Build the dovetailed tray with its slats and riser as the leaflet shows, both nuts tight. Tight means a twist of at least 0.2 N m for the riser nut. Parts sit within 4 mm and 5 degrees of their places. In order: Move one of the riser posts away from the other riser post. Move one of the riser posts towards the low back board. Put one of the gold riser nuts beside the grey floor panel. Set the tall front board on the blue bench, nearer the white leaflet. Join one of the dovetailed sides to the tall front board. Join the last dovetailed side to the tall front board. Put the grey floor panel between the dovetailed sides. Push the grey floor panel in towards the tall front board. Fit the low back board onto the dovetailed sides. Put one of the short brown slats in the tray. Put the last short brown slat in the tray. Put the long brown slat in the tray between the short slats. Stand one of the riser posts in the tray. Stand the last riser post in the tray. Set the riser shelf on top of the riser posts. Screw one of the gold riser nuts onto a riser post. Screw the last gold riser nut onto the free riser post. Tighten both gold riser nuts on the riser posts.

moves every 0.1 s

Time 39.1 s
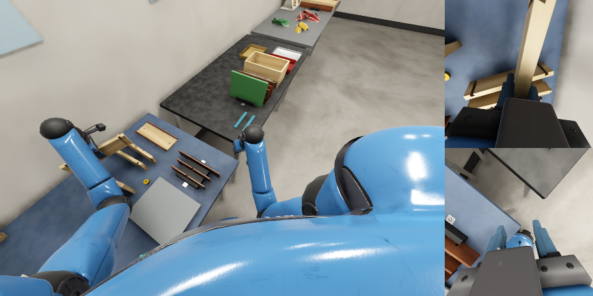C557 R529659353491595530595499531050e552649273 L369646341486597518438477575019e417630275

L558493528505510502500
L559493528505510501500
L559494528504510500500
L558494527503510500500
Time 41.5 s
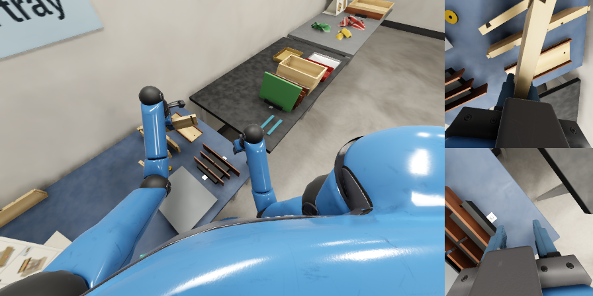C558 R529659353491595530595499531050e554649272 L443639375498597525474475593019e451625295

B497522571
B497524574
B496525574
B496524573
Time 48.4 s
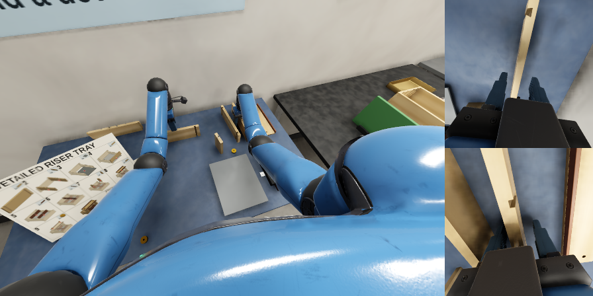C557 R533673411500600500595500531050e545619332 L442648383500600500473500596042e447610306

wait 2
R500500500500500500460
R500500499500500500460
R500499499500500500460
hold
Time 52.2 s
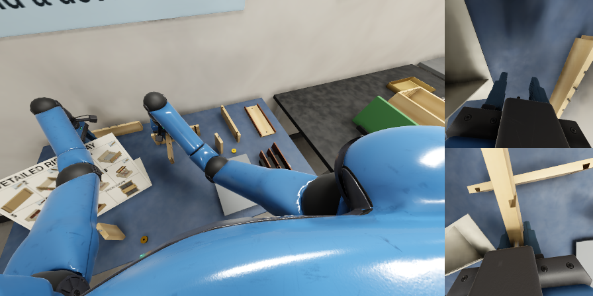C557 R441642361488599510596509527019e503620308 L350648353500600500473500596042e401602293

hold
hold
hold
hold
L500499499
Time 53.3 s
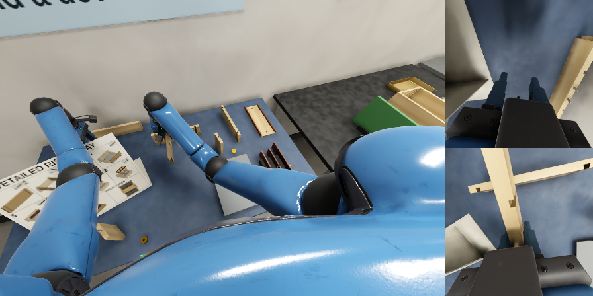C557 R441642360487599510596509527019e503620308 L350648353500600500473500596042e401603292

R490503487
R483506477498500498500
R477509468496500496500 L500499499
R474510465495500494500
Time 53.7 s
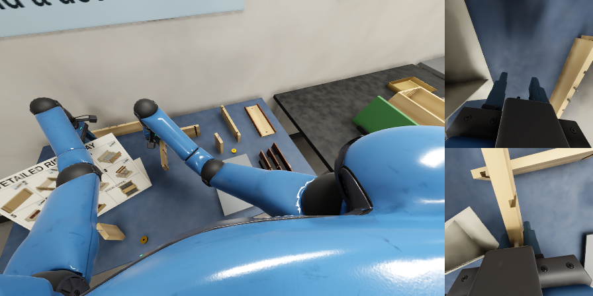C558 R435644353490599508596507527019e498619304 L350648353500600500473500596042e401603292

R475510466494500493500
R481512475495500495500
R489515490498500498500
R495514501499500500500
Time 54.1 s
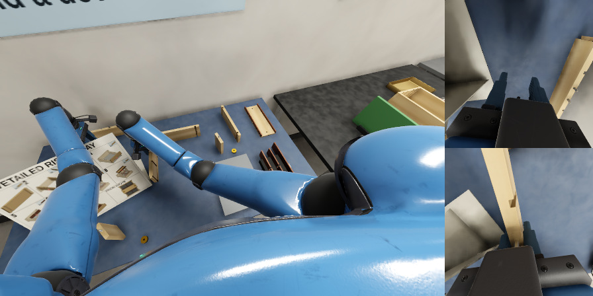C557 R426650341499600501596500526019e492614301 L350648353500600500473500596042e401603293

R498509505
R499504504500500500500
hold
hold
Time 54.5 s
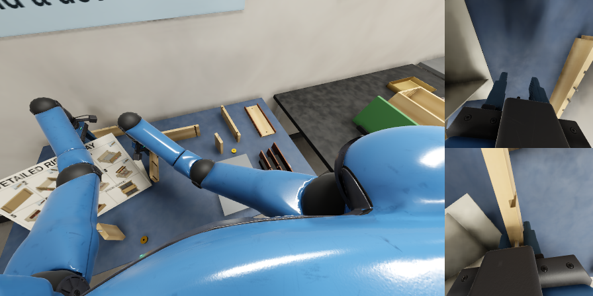C558 R425654342500600500596500526019e492614302 L350648353500600500473500596042e401603292

R500498500
hold
hold
R500502500
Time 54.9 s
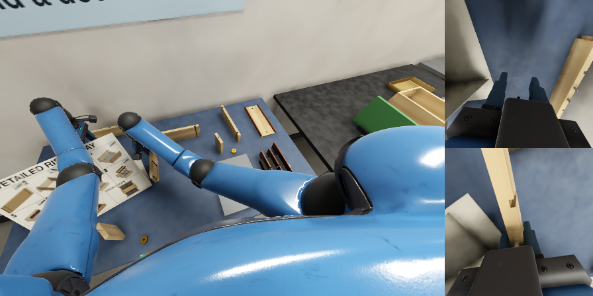C557 R425654342500600500596500526019e492613302 L350648353500600500473500596042e401603292

R500504500
R501504499
R501502499
R500502500
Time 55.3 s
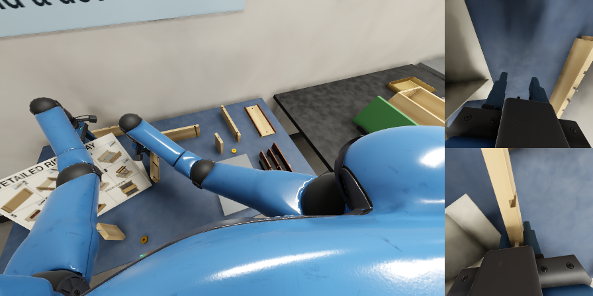C557 R425656342500600500596500526019e492614302 L350648353500600500473500596042e401603292

R500502500
hold
hold
hold
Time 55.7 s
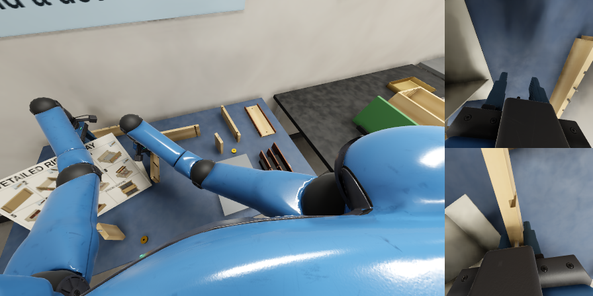C557 R425656342500600500596500526019e492614302 L350648353500600500473500596042e401603292

R500507500
R501516500
R501521499
R500522500
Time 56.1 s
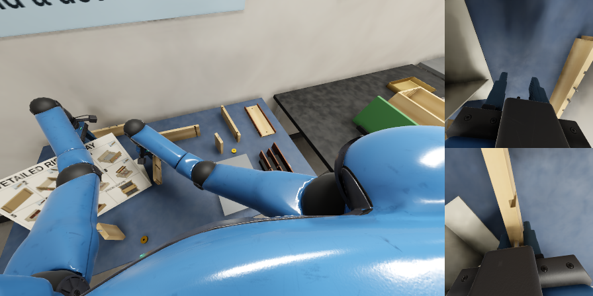C557 R425664342500600500596500526019e493615301 L350648353500600500473500596042e401603292

R500523500
R500522500
R500516500
R501510499
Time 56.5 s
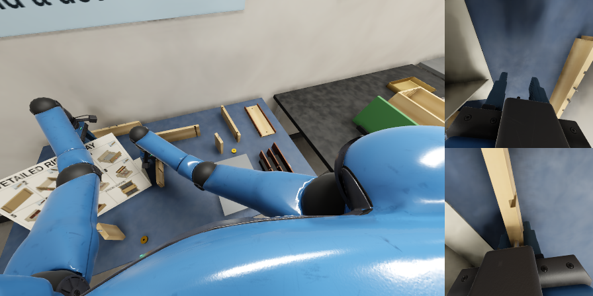C557 R425672342500600500596500526019e493616301 L350648353500600500473500596042e401603292

R501505499
hold
hold
hold
R500499500
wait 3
R500500500500500500523
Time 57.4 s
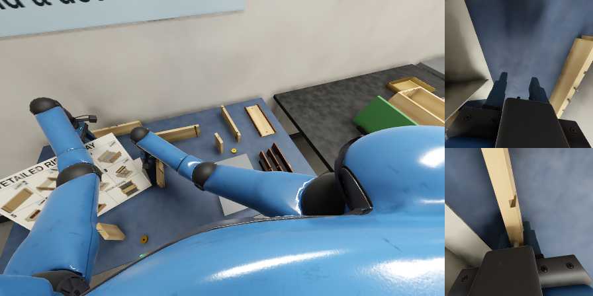C557 R425673342500600500596500526019e494616301 L350648353500600500473500596042e401603292

hold
hold
hold
hold
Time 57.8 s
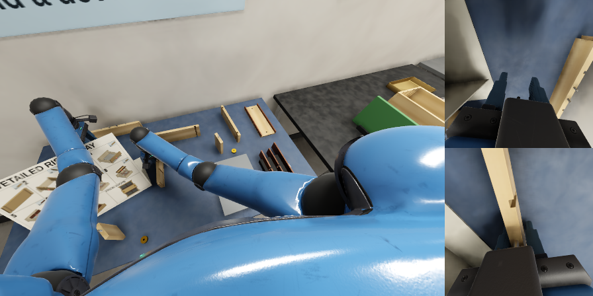C557 R425673342500600500596500526026e493616301 L350648353500600500473500596042e401603292

hold
hold
hold
R500495500
R500483499
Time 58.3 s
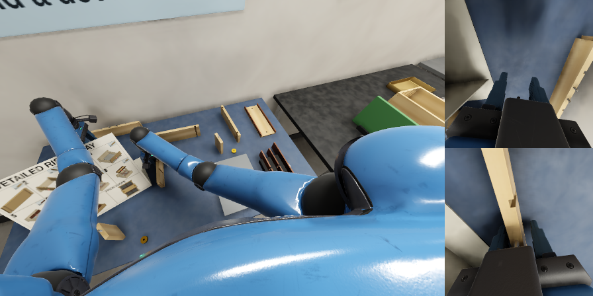C557 R425673342500600500596500526042e493616301 L350648353500600500473500596042e401603292

R500470499 L504498501500500500508
R500458500 L512496505
R505453505 L522493510
R515460516 L532489515
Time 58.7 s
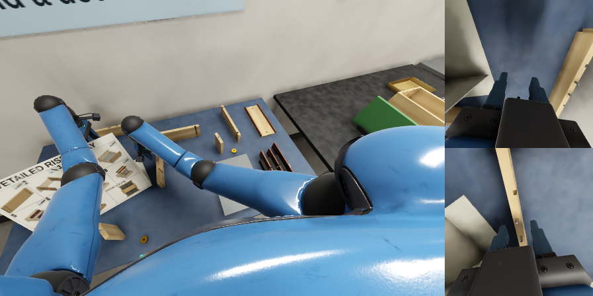C557 R425656343499600501596500526042e493614302 L355646355500600500473500596042e404604294

R527473529500500500500 L539488518
R538487540500500501500 L541488519
R545496545501500502500 L540487520501500500500
R547499545503500502500 L539487520505500502500
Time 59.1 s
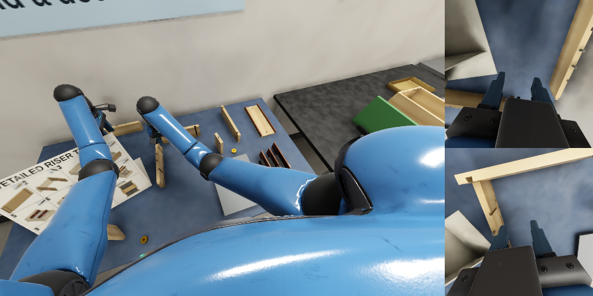C557 R438648357498600501596502526042e500616310 L370641363499600500473500596050e412606298

R549499543505500503500 L535488518507500503500
R551499539505500503500 L526491512505500502500
R554499536505500502500 L517494508503500501500
R556499534505500501500
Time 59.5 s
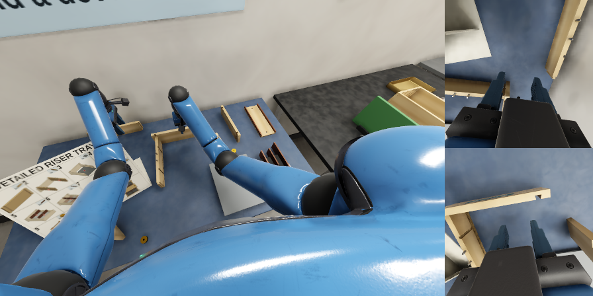C557 R463648378493599508596505527042e513622316 L384637370495600508473491596050e419610299

R557499531505500501500
R559499527505500501500
R561498523505501500500 L500499500
R562498519506501499500
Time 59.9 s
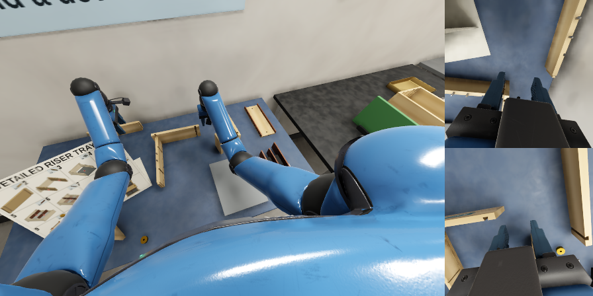C558 R490647390491598516596504527042e527627318 L385637370496600509473491596050e419610299

R563499515505500499500
R564499511505500498500
R565498508505501498500
R565499504504501497500
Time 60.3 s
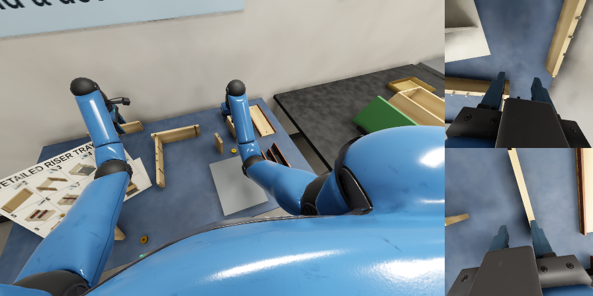C557 R519647396493597524596501527042e540632316 L385637370496600509473491596050e419610299

R565499501504501496500
R562499499504501496500
R555499497503500497500
R541499496502500497500
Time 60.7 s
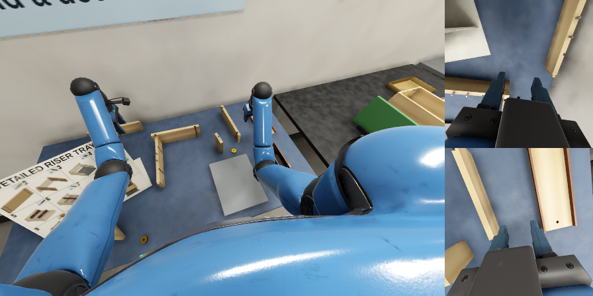C557 R546646396497596529596495526042e551636313 L385636370496600509473491596050e419610299

R525499497
R510499499
hold
hold
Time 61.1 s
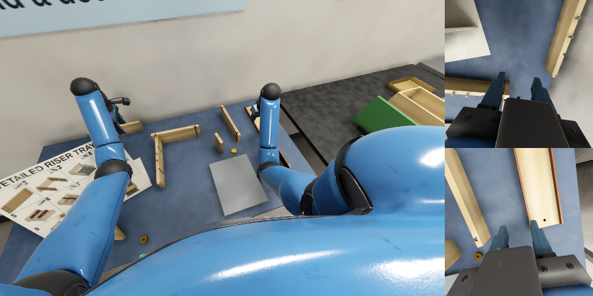C557 R553646395499595530596493526042e554636312 L385637370496600509473491596050e419610299

hold
R500499500
R500496500e500496500 L501496499e500497499
R500490500e500491499 L500490499e500491499
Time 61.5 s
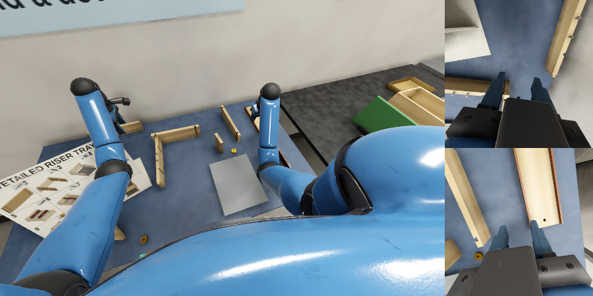C557 R553646395499595530596493526042e554636312 L385637370496600508473491596050e419610299

R500485500e500485499 L500484500e500485500
R500480499e500482500 L500480500e500481500
R500476499e500480501 L500476500e500479501
R500475500e500479502 L500475500e499479501
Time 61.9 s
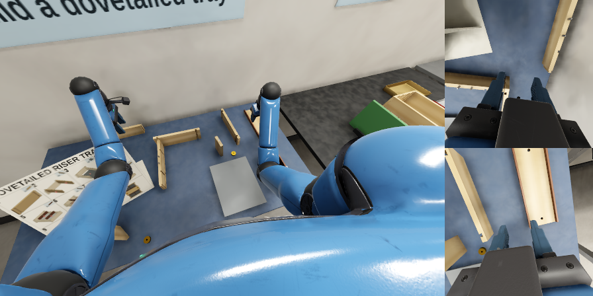C557 R553645395499595530596493526042e554636313 L385635370496600509473491596050e419609299

R500478500e500480501 L500478500e500480500
R500481500e500481499 L500481500e500481499
R500481500e500481499 L500481499e500481499
R500479500e500480500 L500480499e500481500
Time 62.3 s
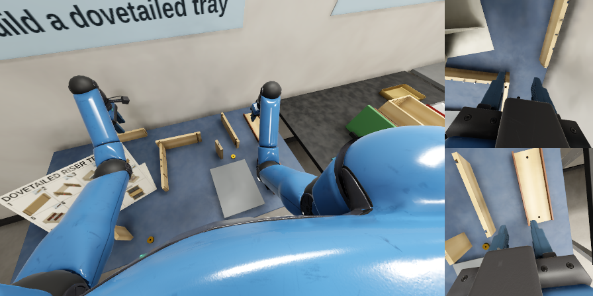C557 R552645395499595530596493526042e554635313 L385635370496600509473491596050e419608299

R500480500e500481499 L500480500e500481500
R500482500e500481499 L500481500e500481500
R500481499e500481499 L500481500e500481499
R500479499e500480500 L500480500e500481500
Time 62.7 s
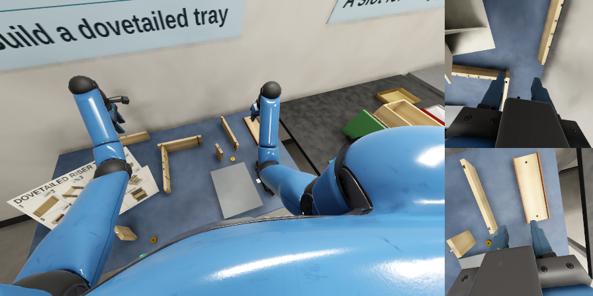C557 R552645395499595530596493526042e554635313 L385635370496600509473491596050e419608299

R500481500e500481499 L500480500e500481500
R500481500e500481499 L500480499e500481499
R501480500e500480499 L500481499e500481499
R501479500e500480500 L500480500e500480500
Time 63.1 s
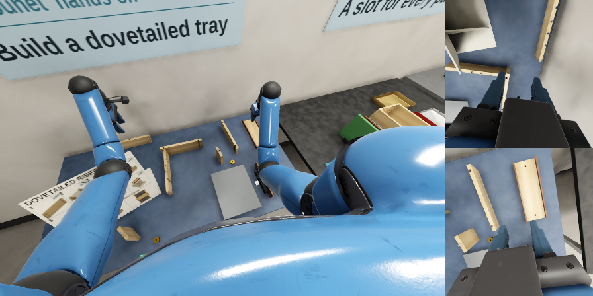C557 R553645395499595530596493526042e554636313 L385635370496600509473491596050e419609299

R500480500e500481500 L501480500e500480500
R500481500e500481499 L501480500e500481500
R500481500e500481499 L500481500e500481499
R500481499e500481499 L500481500e500481499
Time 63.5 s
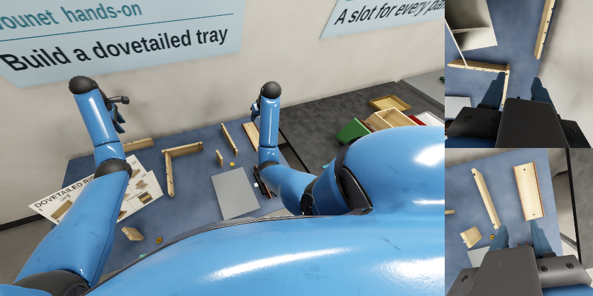C557 R553645395499595530596493526042e554636313 L385635370496600509473491596050e419609299

R500484499e500482497 L500484499e500482499
R500489500e500486497 L500489499e501486498
R500494500e500493498 L500495500
hold
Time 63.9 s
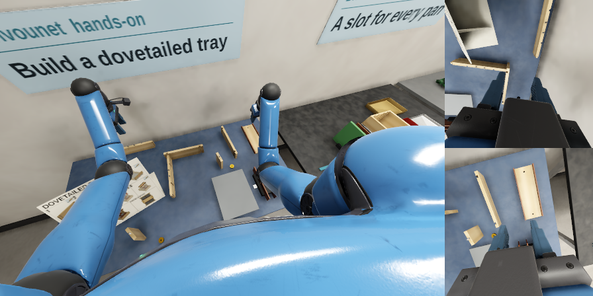C557 R553647395499595530596493526042e554637312 L385637370496600509473490596050e419610299

L500499500
hold
hold
hold
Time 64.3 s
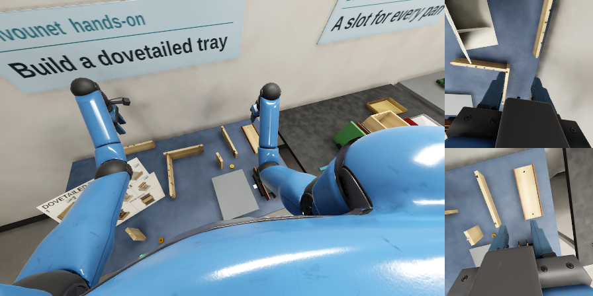C558 R553646395499595530596493526042e554636312 L385637370496600509473491596050e419610299

hold
B498502498
B496505497
B495507496
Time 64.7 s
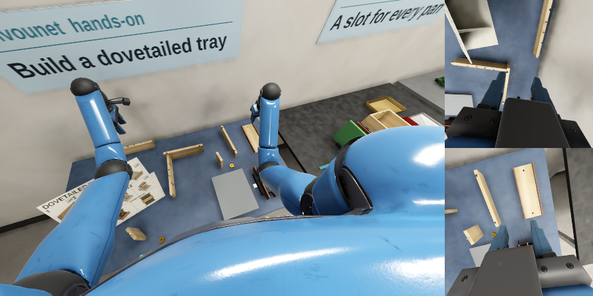C558 R552647395499595530596493526042e553636311 L385637370495600508473491596050e419610298

B494509494
R499499498 B492511493
B490513492
B489515490
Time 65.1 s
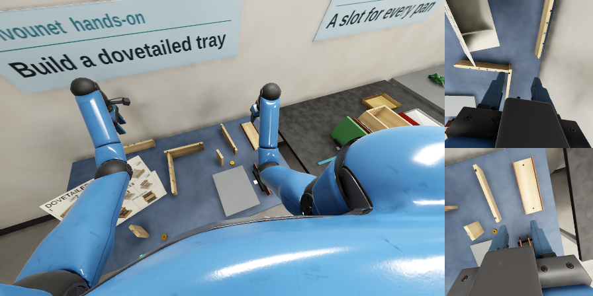C558 R553647395499595530596493526042e554636313 L385637370496600508473491596050e419610299

B488517488
B486519487
B485521486
B483523485
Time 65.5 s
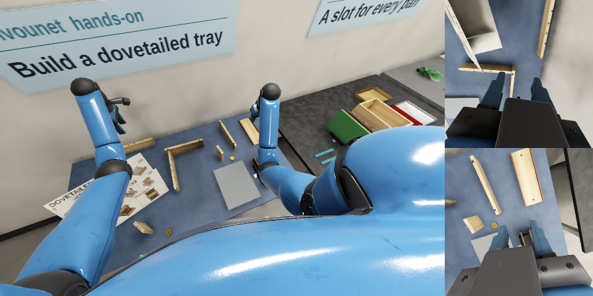C558 R552647395499595530596493526042e554636313 L385637370496600508473491596050e419610299

B482524484
B481526483
B480528481
B478530480
